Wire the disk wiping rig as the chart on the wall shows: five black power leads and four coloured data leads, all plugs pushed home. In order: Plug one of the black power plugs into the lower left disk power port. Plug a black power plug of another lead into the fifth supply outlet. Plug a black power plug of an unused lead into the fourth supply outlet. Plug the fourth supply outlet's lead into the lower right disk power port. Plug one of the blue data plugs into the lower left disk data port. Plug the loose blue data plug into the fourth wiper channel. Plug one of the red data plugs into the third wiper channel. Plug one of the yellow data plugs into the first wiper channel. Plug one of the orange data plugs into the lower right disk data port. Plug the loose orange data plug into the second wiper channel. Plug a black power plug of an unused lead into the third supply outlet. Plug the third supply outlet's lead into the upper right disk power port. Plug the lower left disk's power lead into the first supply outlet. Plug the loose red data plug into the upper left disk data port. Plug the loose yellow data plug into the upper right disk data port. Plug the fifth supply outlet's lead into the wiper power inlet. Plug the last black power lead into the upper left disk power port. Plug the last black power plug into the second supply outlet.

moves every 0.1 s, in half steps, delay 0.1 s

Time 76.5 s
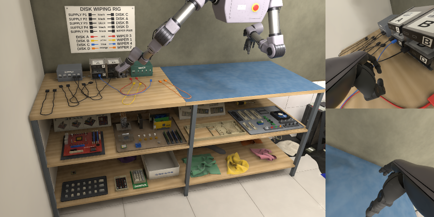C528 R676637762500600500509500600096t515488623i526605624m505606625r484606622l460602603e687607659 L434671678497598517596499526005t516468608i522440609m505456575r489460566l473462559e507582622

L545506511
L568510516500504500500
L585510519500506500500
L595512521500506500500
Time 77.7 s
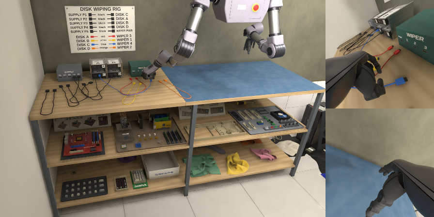C528 R676636762500600500509500600096t515488623i526605624m505606625r484606622l460602603e687607659 L483676689498598517599499517005t516468608i522440609m505456575r489460566l473462559e537597615

L508502502
hold
hold
hold
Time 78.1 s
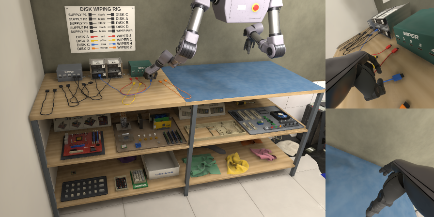C528 R676637762500600500509500600096t515488623i526605624m505606625r484606622l460602603e687607659 L485677690498598517599499516005t516468608i522440609m505456575r489460566l473462559e540598615

L502510513500494500500
L505522526500490500500
L507526530500490500500
L504524521500492500500
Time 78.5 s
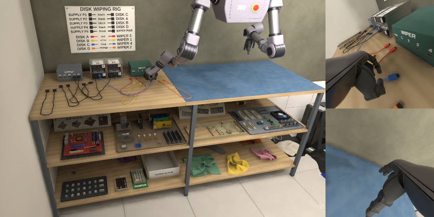C528 R676636762500600500509500600096t515488623i526605624m505606625r484606622l460602603e687607659 L485680693498598517598499521005t516468608i522440609m505456575r489460566l473462559e543601619

L501524510
L501522503
hold
L500502500
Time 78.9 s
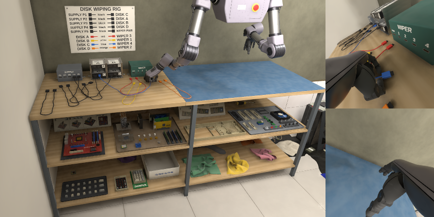C528 R676636762500600500509500600096t515488623i526605624m505606625r484606622l460602603e687607659 L486684695497598517597499523005t516468607i522440609m505456575r489460566l473462559e545604625

L500502500t500500501
hold
Lt500498501i500501500
Lt500495501i500504501
hold
Li500505500
Lt500498500i500505500
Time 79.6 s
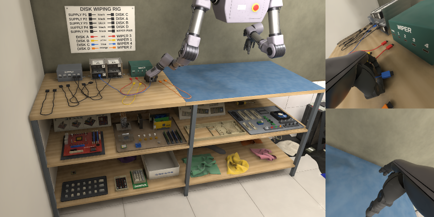C528 R676637762500600500509500600096t515488623i526605624m505606625r484606622l460602603e687607659 L486684695497598517597499523000t516464608i522443610m505456575r489460566l473462559e545604625

Lt500498500i500505500
Lt500497500i500505500
Li500505500
Lt500496500i500505499
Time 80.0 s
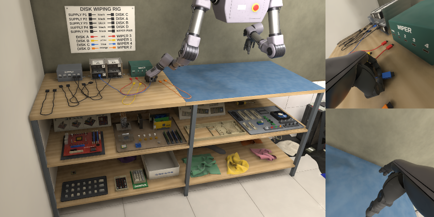C528 R676637762500600500509500600096t515488623i526605624m505606625r484606622l460602603e687607659 L486684695497598517597499523000t516462608i521448610m505456575r489460566l473462559e545604625

Li500505498
Lt500499500i500502499
Lt500496498i499505497m500500498r500500499l500500499
Lt501493497i500508495m500500497r500500497l500500497
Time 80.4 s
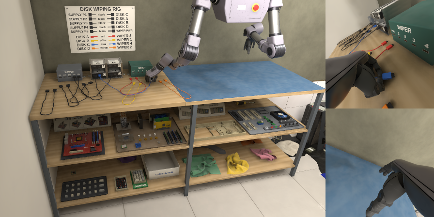C528 R676637762500600500509500600096t515488623i526605624m505606625r484606622l460602603e687607659 L486684695497598517597499523000t516462608i521450610m505456575r489460566l473462559e545604625

Lt501491496i499509494m500500497
Lm500500497r500500497
Lm500500497r500500497l500500498
Lm500500497l500500498
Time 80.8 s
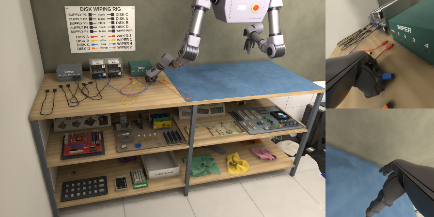C528 R676637762500600500509500600096t515488623i526605624m505606625r484606622l460602603e687607659 L486684695497598517597499523000t516462608i521451609m505456571r489460563l473462557e545605625

Lm500500497r500500497l500500498
Lm500500497r500499497l500500498
L500500500m500500497l500499498
L500486500m500500497r500499498l500499498
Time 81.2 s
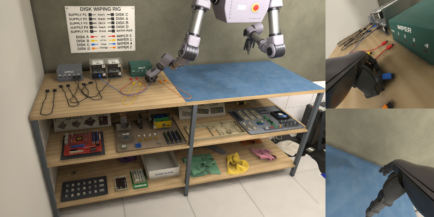C528 R676636762500600500509500600096t515488623i526605624m505606625r484606622l460602603e687607659 L486684695497598517597499523000t516462608i521451609m505456567r489460559l473462554e545605625

L502472501500498500500t501493497i500507495m500500497r500499498l500499498
L505468503500486500500t500495498i500505497m500499498l500499498
L509472508500474500500t500496498i500504497r500499499
L513476513500466500500m500499500r500499500l500499500
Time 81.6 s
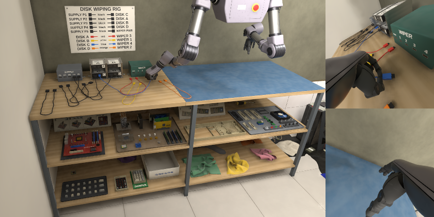C528 R676637762500600500509500600096t515488623i526605624m505606625r484606622l460602603e687607659 L486680695497598517597499525000t516462608i521451610m505456564r488459557l473461552e545604624

L513478513500464500500t500495498i499505497
L514480511500464500500t500494497i499506496
L514482511498466499500t501493497i500507495
L509490508498478499500i500508495m500500499l500500499
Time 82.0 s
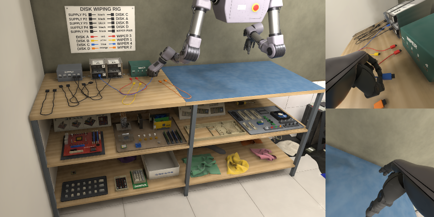C528 R676636762500600500509500600096t515488623i526605624m505606625r484606622l460602603e687607659 L489674698492598516586499551000t516462608i521451610m505455564r488458556l472460552e548607631

Lt501492496i499508494r500499499
Lt501493497i500507495
Lt500495498i499505497
Lt500496498i500504497m500500501r500501501l500500501
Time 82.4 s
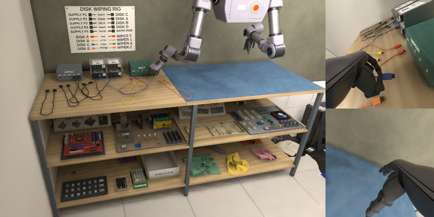C528 R676637762500600500509500600096t515488623i526605624m505606625r484606622l460602603e687607659 L490673699491598515580499560000t516462608i521451609m505455563r488457556l472460551e549609634

hold
Lm500500502r500501502
hold
Ll500501501
hold
L499500502
L495506516503498502500
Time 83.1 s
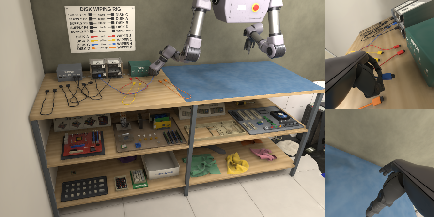C528 R676636762500600500509500600096t515488623i526605624m505606625r484606622l460602603e687607659 L490673699491599515580499559000t516462608i521450609m505455565r488458558l472461552e549609634

L492510532506498501500
L489512545508498502500
L488514547508498502500
L490510543
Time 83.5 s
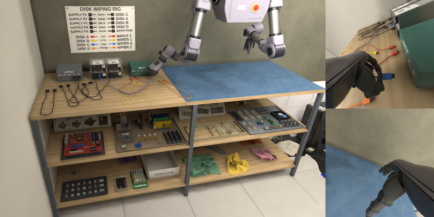C528 R676636762500600500509500600096t515488623i526605624m505606625r484606622l460602603e687607659 L488675705489598518580497560000t516462608i521450609m505455565r488458558l473461553e549610640

L491502537
L492500528
L494500522
L495500516
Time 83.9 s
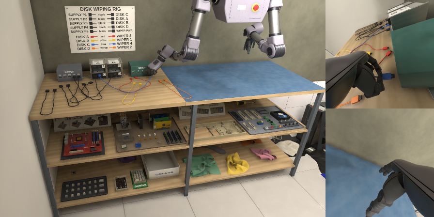C528 R676636762500600500509500600096t515488623i526605624m505606625r484606622l460602603e687607659 L486676714489597520580497561000t516462608i521450609m505455565r488458558l473461553e548611648

L496498514
L497498512500498500500
L498498515
L497496520i499505497
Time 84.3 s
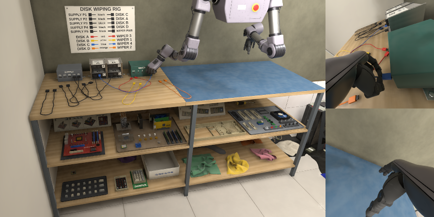C528 R676637761500600500509500600096t515488623i526605624m505606625r484606622l460602603e687607659 L485676716489597519579497561000t516461608i521450609m505455565r488458558l473461553e548612651

L496494521t501495498i500506496m500500499r500500499l500499499
L496494521t501494498i500507496
Lt501493497i499508495
Li499509494m500500499r500499499l500500499
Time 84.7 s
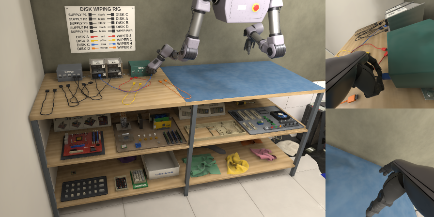C528 R676637761500600500509500600096t515488623i526605624m505606625r484606622l460602603e687607659 L485676717489598519579497562000t516460608i521449610m505455564r488458557l472460552e548612653

Lt501493496i499510494
L496494518
L494494525
L494492529
L494494525
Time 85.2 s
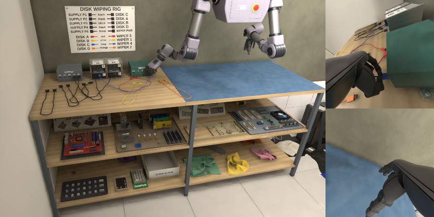C528 R676637761500600500509500600096t515488623i526605624m505606625r484606622l460602603e687607659 L485676718489598519579497562000t516460608i521450610m505455563r488457556l472460551e548612654

hold
L496496514
L498498503
L499500497
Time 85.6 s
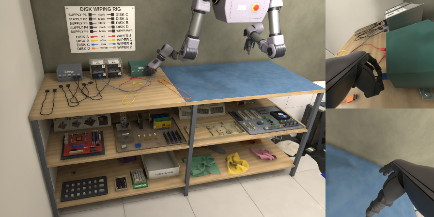C528 R676637761500600500509500600096t515488623i526605624m505606625r484606622l460602603e687607659 L485676718489598519579497561000t516460608i521450610m505455563r488457556l472460551e548612654

L501500491
hold
L501502494t501495497i500506496m500500499
Lt501493497i500507495
hold
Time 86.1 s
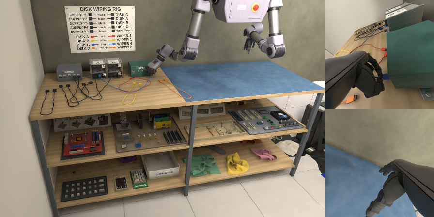C528 R676636762500600500509500600096t515488623i526605624m505606625r484606622l460602603e687607659 L485676717488597520579497561000t516461608i521451610m505455563r488457556l472460551e548612652

Lt501492496i499508494
Lt501495497i500503496m500501503r500501502l500500502
Lt500502499i500495499m500502507r500501505l501502505
Lt500506500i501489500m500501507r500503507l501503506
Lt500507501i501489501m500500506r500502507l500501505
Lm500499506r500501505l500500504
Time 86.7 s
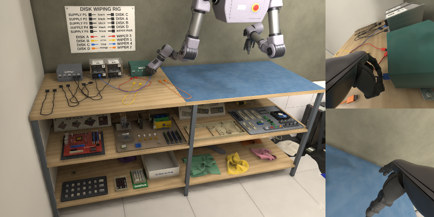C528 R676636762500600500509500600096t515488623i526605624m505606625r484606622l460602603e687607659 L485676717489597520579497561000t516464608i522446609m505457568r488458561l473462555e548612652

Lr500500503
Li500499500m500500503
L501496498t500499500i500501500
L500482493t500499500
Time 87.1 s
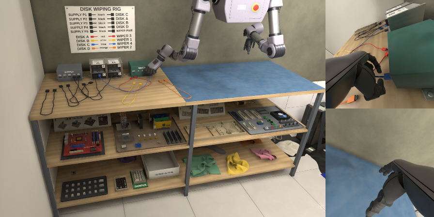C528 R676637762500600500509500600096t515488623i526605624m505606625r484606622l460602603e687607659 L485677716489597520579497561006t516469609i522439610m505456574r489460566l473462559e548612652

L498468485500498500500
L481472474498486499500
L464488466497474498500
L455502466495468497500
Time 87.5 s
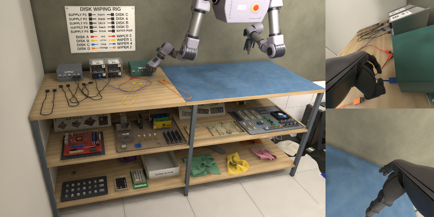C528 R676637762500600500509500600096t515488623i526605624m505606625r484606622l460602603e687607659 L484672713488597519576497565005t516468609i522440610m505456574r489460566l473462559e545611648

L454514464495466497500
L461524471495468497500
L471526478495474497500
L486516489496486500500
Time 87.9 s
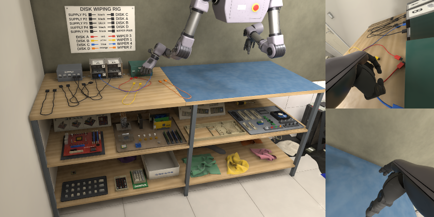C528 R676637762500600500509500600096t515488623i526605624m505606625r484606622l460602603e687607659 L474674705486598513558497581004t516468609i522440610m505456574r489460566l473462559e537609652

hold
L500500500500500500500
hold
L500500500
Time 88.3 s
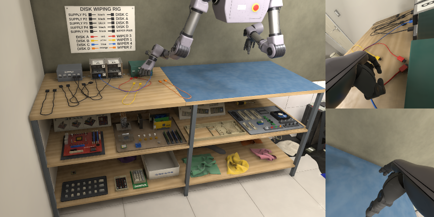C528 R676636762500600500509500600096t515488623i526605624m505606625r484606622l460602603e687607659 L472676704486598510553499585004t516468609i522440610m505456574r489460566l473462559e535609654

hold
hold
hold
L488504512500498500500
L477508521500496500500
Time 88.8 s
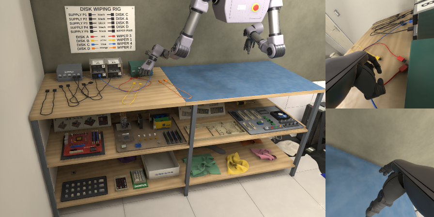C528 R676637762500600500509500600096t515488623i526605624m505606625r484606622l460602603e687607659 L472676704486598510553499585004t516468609i522440610m505456574r489460566l473462559e535609654

L476512523500494500500
L483518516
L491520506
L499518502
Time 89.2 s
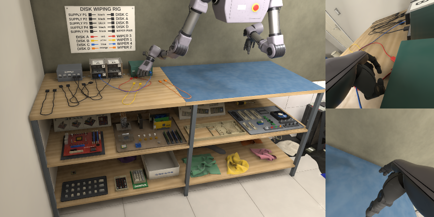C528 R676636762500600500509500600096t515488623i526605624m505606625r484606622l460602603e687607659 L468679708486599510550498586004t516468609i522440610m505456574r489460566l473462559e533608662

L500516500
L500512500
L500510500
L500510500
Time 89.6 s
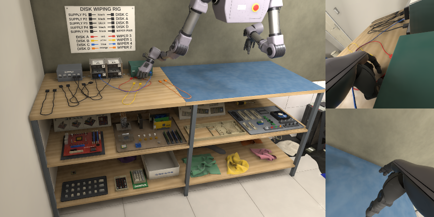C528 R676636762500600500509500600096t515488623i526605624m505606625r484606622l460602603e687607659 L467683708486599510550499586004t516468609i522440610m505456574r489460566l473462559e533608664

hold
L500504500
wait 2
Li500502500
Lt500496500i500505500
hold
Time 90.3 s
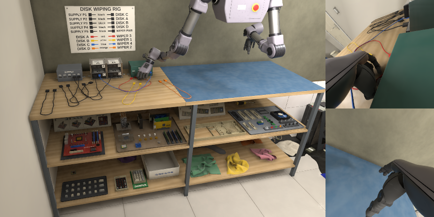C528 R676637762500600500509500600096t515488623i526605624m505606625r484606622l460602603e687607659 L467684708486598510550498586004t516467608i522440609m505456574r489460566l473462559e534608665

Li500505500
Lt500497500i500505500
Li500505500
Lt500497501i500505500
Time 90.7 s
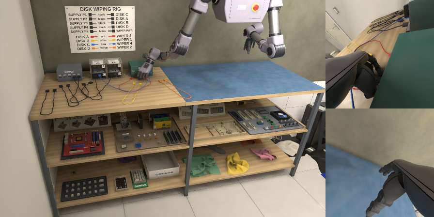C528 R676637762500600500509500600096t515488623i526605624m505606625r484606622l460602603e687607659 L467684708486598510550498586000t516463608i521447609m505456574r489460566l473462559e534608665

Lt500497500i500504499
Lt500496501i500505499
Lt500496500
Lt500498499i500503498
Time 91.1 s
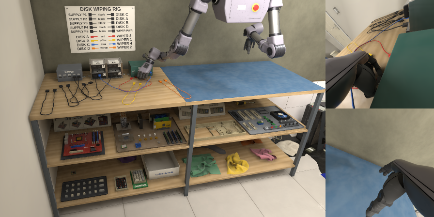C528 R676637762500600500509500600096t515488623i526605624m505606625r484606622l460602603e687607659 L467684708486598510550498586000t516462608i521449610m505456574r489460566l473462559e534608665

Lt501494497i500506496m500500497r500500498l500500498
Lt501491495i499509493r500500497
Lm500500497l500500497
Lm500500497r500500497
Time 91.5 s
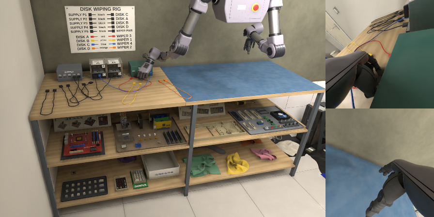C528 R676637762500600500509500600096t515488623i526605624m505606625r484606622l460602603e687607659 L467684708486598510550498586000t516462608i521450610m505456572r489460564l473462558e534608665

Lm500500497r500500497l500500498
Lm500500497l500500498
Lm500500497r500500497l500500498
Lm500500497l500499498
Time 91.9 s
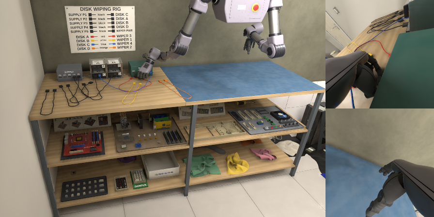C528 R676636762500600500509500600096t515488623i526605624m505606625r484606622l460602603e687607659 L467684708486598510550498586000t516462608i521450610m505456568r489460561l473462555e534608665

L502502497500502500500m500500497r500499497l500499498
L507496488500512500500m500500497l500499498
L514488478500524500500r500499498l500499498
L511488474500530500500m500499498r500499498
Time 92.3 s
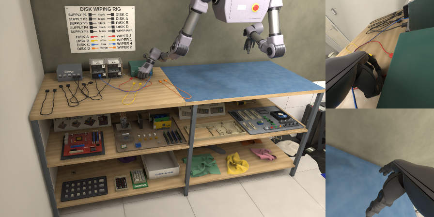C528 R676636762500600500509500600096t515488623i526605624m505606625r484606622l460602603e687607659 L468683707487599511556498583000t516462608i521450610m505456564r488459557l473461552e534608662

L506494478500532500500r500499499l500499499
L503498480500532500500t500492497i499508495r500499499
L502500478500532500500t500495498i500505497
L503500476502534501500t500496498r500500501
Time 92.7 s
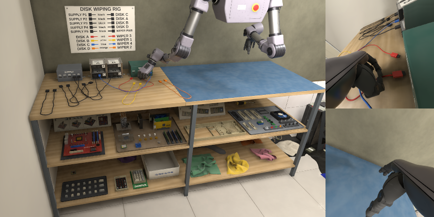C528 R676636762500600500509500600096t515488623i526605624m505606625r484606622l460602603e687607659 L470682702490599513574499568000t516462608i521450610m505455563r488457556l472460551e536608649

L503502476502532501500m500500501l500500501
L502508478500528500500
L501512479500520500500
L500508488501510498500m500500501r500500501
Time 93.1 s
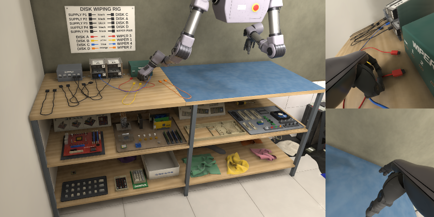C528 R676637762500600500509500600096t515488623i526605624m505606625r484606622l460602603e687607659 L471683697492599515587499550000t516462608i521450610m505455564r488458557l472460552e536606637

L500504496501504498500
L500500500
hold
Lm500500501l500501501
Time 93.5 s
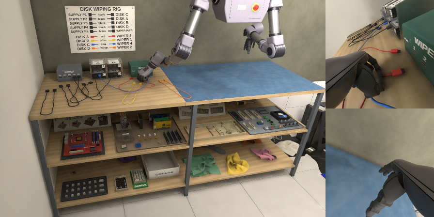C528 R676636762500600500509500600096t515488623i526605624m505606625r484606622l460602603e687607659 L471684696494598516588498547000t516462608i521450610m505455565r488458558l472460552e536605635

Lt500498499i500501498m500501503r500501502l500501502
Lt500502499i501494499m500500506r500501505l500502505
Lt500505500i501490500m500500506r500501505l501502506
Lt500506500i501490500m500500506r500501506l500501505
Lm500501504r500501504
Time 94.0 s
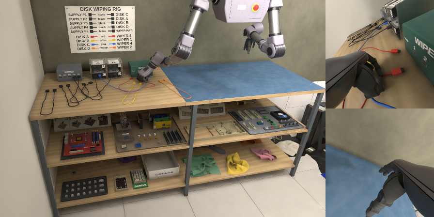C528 R676636762500600500509500600096t515488623i526605624m505606625r484606622l460602603e687607659 L471684696494598516588498547000t516464608i522445609m505456570r489459562l473462557e536605635

Li500498500
hold
hold
hold
